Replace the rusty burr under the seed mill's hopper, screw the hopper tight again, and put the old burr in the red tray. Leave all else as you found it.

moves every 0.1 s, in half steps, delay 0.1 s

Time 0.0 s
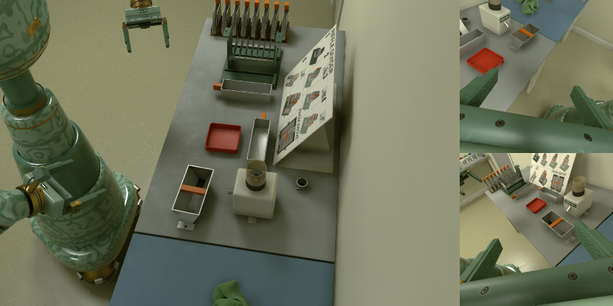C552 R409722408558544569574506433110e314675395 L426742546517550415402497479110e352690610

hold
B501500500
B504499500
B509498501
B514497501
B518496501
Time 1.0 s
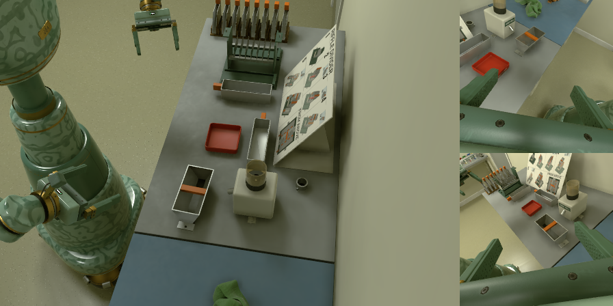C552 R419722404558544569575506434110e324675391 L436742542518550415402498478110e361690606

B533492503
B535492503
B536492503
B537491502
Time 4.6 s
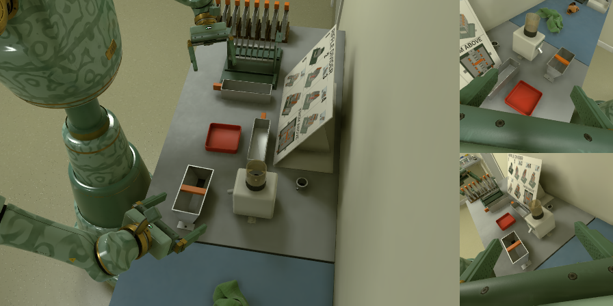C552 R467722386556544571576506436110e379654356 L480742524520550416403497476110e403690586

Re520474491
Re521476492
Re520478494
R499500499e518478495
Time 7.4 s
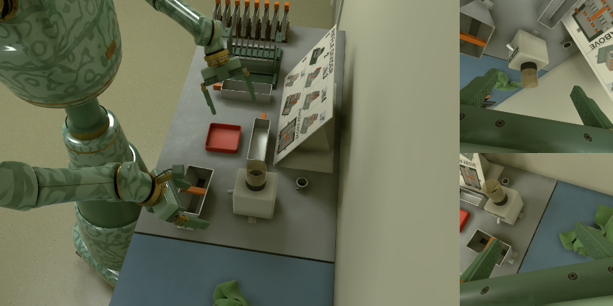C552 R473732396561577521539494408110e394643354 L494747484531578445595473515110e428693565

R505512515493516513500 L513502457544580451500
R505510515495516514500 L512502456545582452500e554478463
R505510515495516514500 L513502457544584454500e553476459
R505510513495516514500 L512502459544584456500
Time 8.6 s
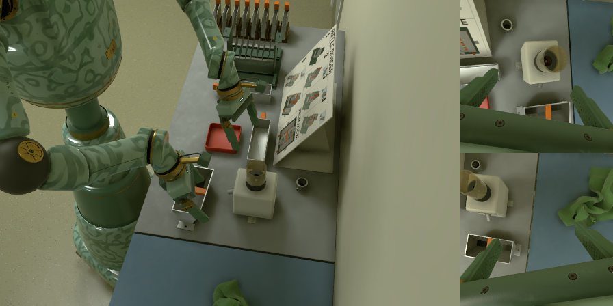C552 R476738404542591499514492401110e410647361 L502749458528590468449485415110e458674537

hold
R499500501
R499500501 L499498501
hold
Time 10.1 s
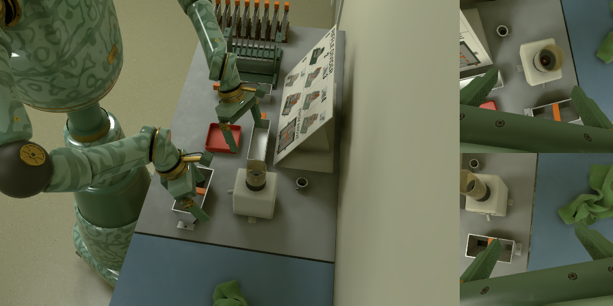C552 R476738404541591499513493401110e410649360 L502749457527591468441490420110e459677537

Re496512493 Le509518508
Re496514493 Le509520508
Re496516493 Le510522510
R501498501e496518493 L500498500e510522510
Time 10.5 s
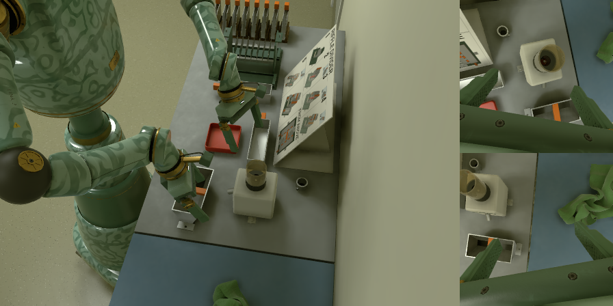C552 R476739404541591499513492401110e409652359 L503749457527591468441490420110e461680539

Re496518493 Le512524508
Re494518492 Le512524508
R499500501e494520492 Le513526510
R499498501e494522492 Le514528508
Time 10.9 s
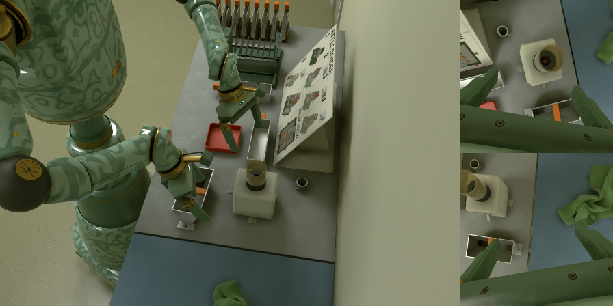C552 R476738404541591498513492401110e408656357 L503749457527591468441490420110e463685541

Re494522492 Le514528508
Re494524492 Le514528508
Re494524492 Le516528507
Re494526492 L499498501500498500500e516530507
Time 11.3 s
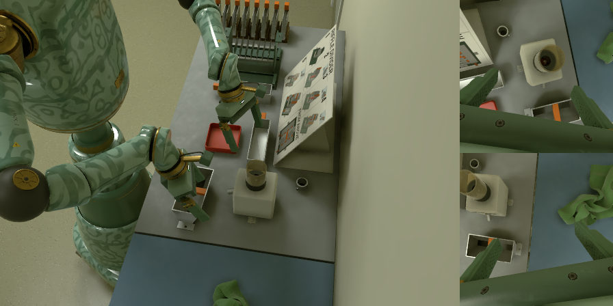C552 R476738404541591498513492401110e407660355 L503749457527591468441490420110e466691543

R500498503e496526493 Le516528507
Re496526493 L500498500e516526504
Re496526493 Le516526504
Re496526493 Le517526502
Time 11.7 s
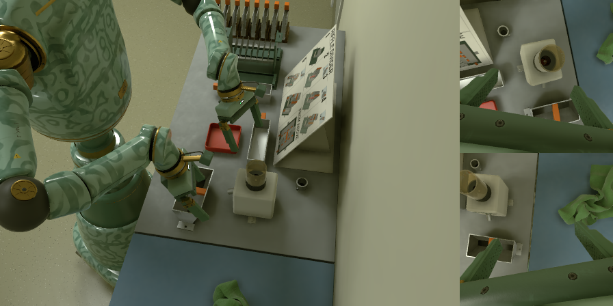C552 R476738404541591498513492401110e406666354 L503749458527591469441490420110e469697544

Re496528493 Le517526502
Re497528494 Le517526502
R500500503e497528494 Le517526502
Re497528494 Le517526502
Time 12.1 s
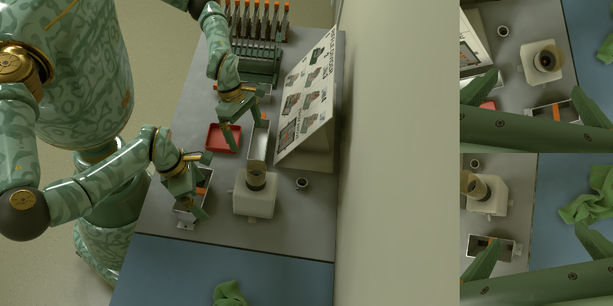C552 R476738404541591498513492401110e405671353 L503749457527591468441490420110e473702545

Re497528494 Le518524501
Re497528494 Le518524501
R501498501503500500500e498528496 Le518524501
Re498530496 Le518522498
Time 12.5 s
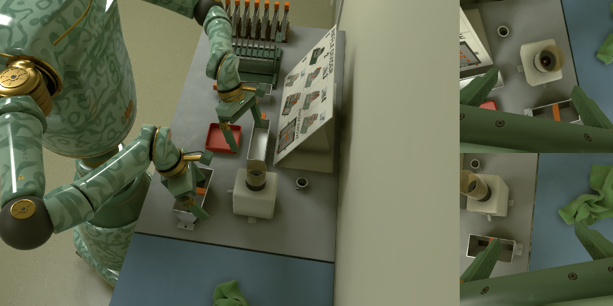C552 R476738404541591498513492401110e405677352 L503749457527591469441490420110e477708545

R499500501500500500500e501530496 Le518522498
Re503530497 Le518520498
Re503528497 L499500501e518520498
Re503528497 Le518518498
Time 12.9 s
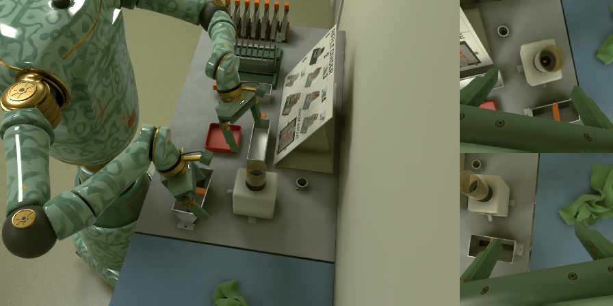C552 R476738404541591499513492401110e404684351 L503749457527591469441490420110e480712545

Re503528497 Le518518498
Re506528497 Le520516497
Re506528497 Le520516497
Re506528497 Le520516497
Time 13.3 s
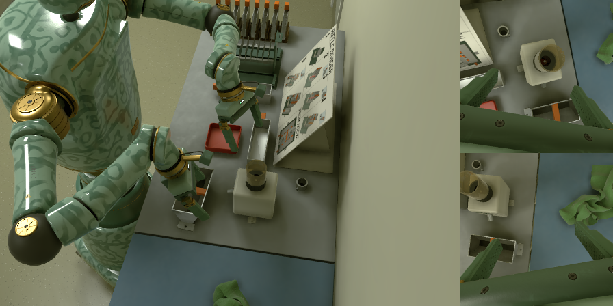C552 R476738404542591498513492401110e405689350 L503749457527591469441490420110e484716544

R500500503e507528498 L499500499499500499500e520514497
Re508528497 Le520514497
Re508528497 L499500501e520514497
Re508530497 Le520514494
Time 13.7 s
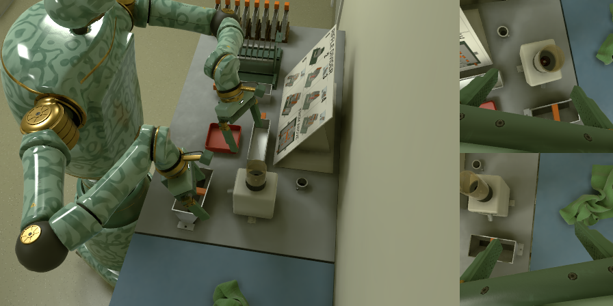C552 R476738404542591498513492401110e406695349 L503749457527591468441490420110e488719544

Re508530497 Le520512494
R500500500501500501500e510528498 Le520510494
Re510524498 Le517508494
Re508522500 Le514508494
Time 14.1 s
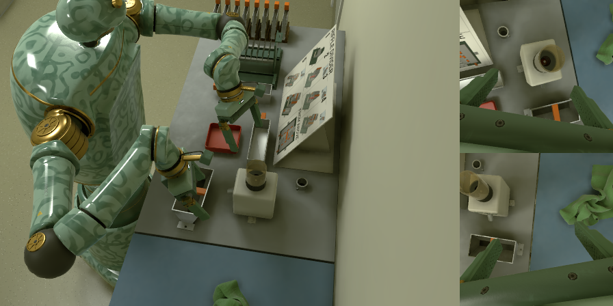C552 R476738404541591498513492401110e408701349 L503749457527591468441490420110e493722543

R499498501e508518500 L500500500e513506495
Re508516500 Le511506497
Re507516498 Le510504495
Re506514500 Le508504497
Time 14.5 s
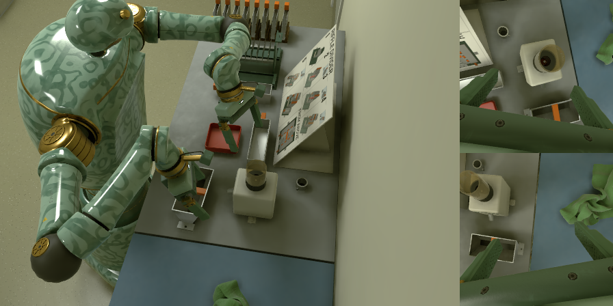C552 R476738404541591499513493401110e410705349 L503749457527591468441490420110e495723542

Re506512500 L497502500e508504497
R499502501 Le507504498
hold
Re503508500 Le504504498
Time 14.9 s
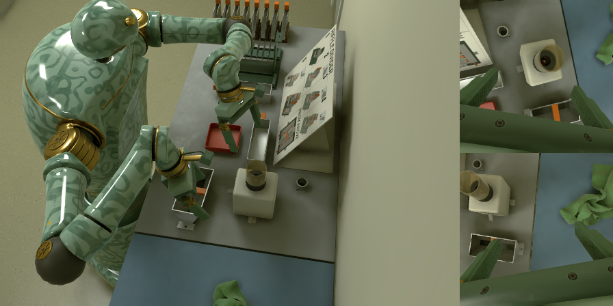C552 R476739404541591498513492401110e411708349 L503749457527591468441490420110e497724542

hold
hold
hold
R499500501
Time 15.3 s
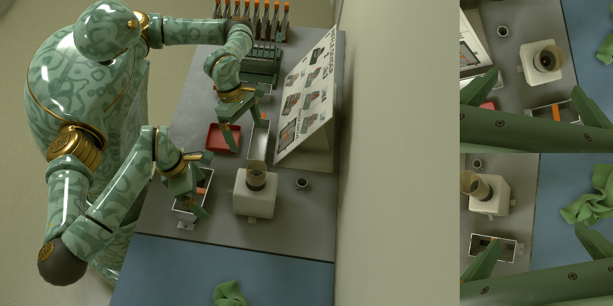C552 R476739404541591498513492401110e411709349 L503749457527591468441490420110e498724541

hold
hold
hold
hold
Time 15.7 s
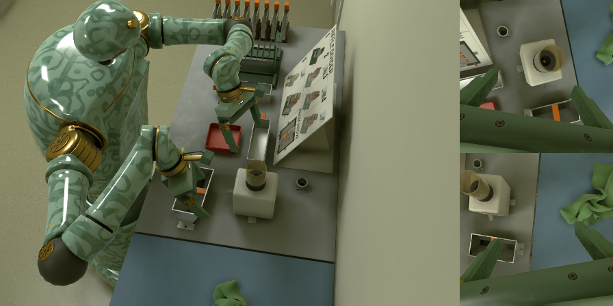C552 R476739404541591498513492401110e412708349 L503749457527591468441490420110e498724541

L505500486513516501494
L515500470526534502484
L524500451536552506500
L527502443541562509490
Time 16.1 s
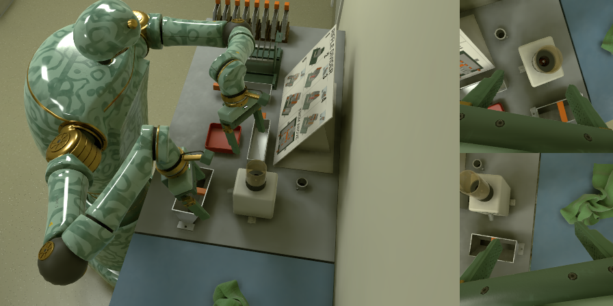C552 R476739404541591498513492401110e412708349 L505749453521594475429497430094e497722536

L523510450541568512500
L515520464537568516496e470496400
L508522483527554515500e475506430
L501520496517538511500
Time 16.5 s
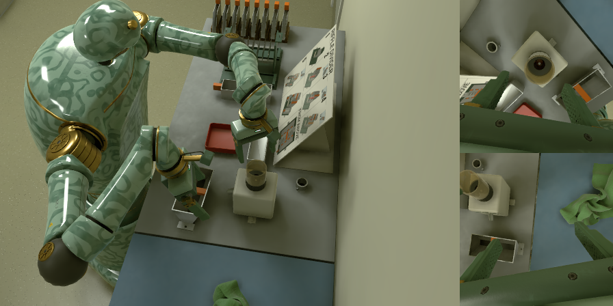C552 R476739404541591498513492401110e412709349 L509752444503600495404502471080e493719515

L499510501509520505500
hold
hold
hold
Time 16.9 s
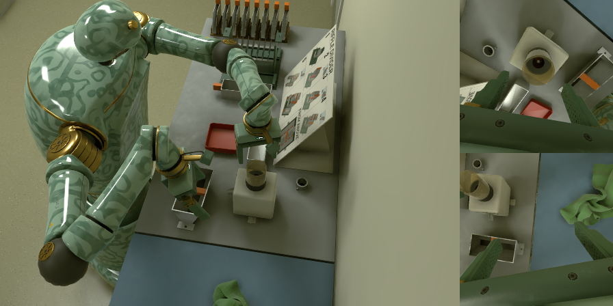C552 R476739404541591498513492401110e412709349 L509754444499600500401499483080e490720510

L498524496499500499497
L496550493500500497496
L496568493
L498570496499500499497
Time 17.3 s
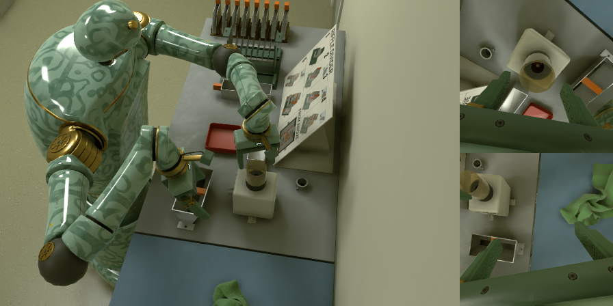C552 R476739404541591498513492401110e412709349 L509761443501600500401501483076e490724509

L499570499
L500568500
L500558500
L500544500
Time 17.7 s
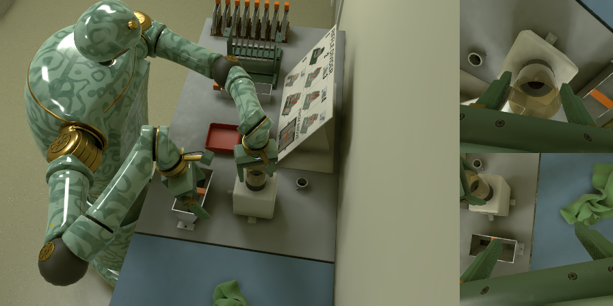C552 R476739404541591498513492401110e412709349 L509775442501600500401501483073e490735510

L499524501
L499508501
hold
L500498500500500500478
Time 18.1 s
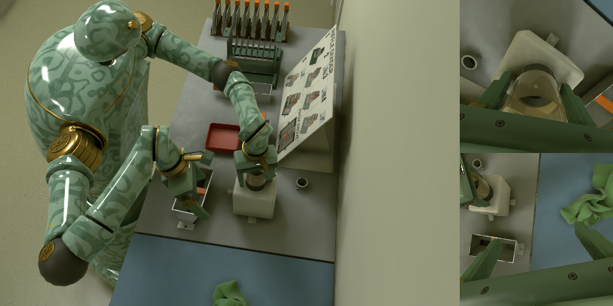C552 R476739404541591498513492401110e412709349 L509780442501600500401501483073e489739510

hold
hold
hold
hold
